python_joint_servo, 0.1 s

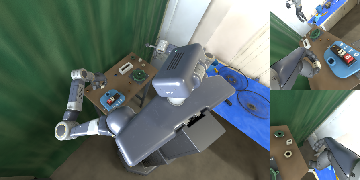R joints 66 82 -89 103 46 -85 78, 511 -360 136, 0 0 -100, 75 -66 0, 40, tips 15 19 124, 24 74 125, 6 74 125, -10 40 66, -22 39 59. L joints 53 65 -74 93 91 -80 -46, 467 151 117, 0 0 -100, -18 98 0, 16, tips 15 -31 124, 24 -61 126, 6 -62 125, -10 -42 56, -22 -42 51. Torso joints 598. Base. Camera -63 297 956, 39 -34 -86, -53 -84 9
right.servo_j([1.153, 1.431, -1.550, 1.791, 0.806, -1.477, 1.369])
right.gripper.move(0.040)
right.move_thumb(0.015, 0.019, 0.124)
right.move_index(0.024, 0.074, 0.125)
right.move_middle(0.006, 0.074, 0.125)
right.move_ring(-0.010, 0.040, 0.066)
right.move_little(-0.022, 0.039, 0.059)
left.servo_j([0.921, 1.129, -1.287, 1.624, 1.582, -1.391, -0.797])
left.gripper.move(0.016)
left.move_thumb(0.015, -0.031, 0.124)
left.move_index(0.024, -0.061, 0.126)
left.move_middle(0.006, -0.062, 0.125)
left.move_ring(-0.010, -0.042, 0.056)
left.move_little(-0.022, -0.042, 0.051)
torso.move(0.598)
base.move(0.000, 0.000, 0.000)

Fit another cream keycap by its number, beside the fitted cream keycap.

right.servo_j([1.153, 1.431, -1.551, 1.791, 0.806, -1.476, 1.369])
right.move_thumb(0.015, 0.020, 0.124)
right.move_ring(-0.010, 0.041, 0.065)
right.move_little(-0.021, 0.039, 0.059)
left.servo_j([0.868, 1.143, -1.284, 1.576, 1.681, -1.493, -1.008])
left.gripper.move(0.001)
left.move_thumb(0.018, -0.051, 0.117)
left.move_index(0.022, -0.051, 0.122)
left.move_middle(0.006, -0.054, 0.122)
left.move_ring(-0.010, -0.043, 0.056)
left.move_little(-0.021, -0.042, 0.051)
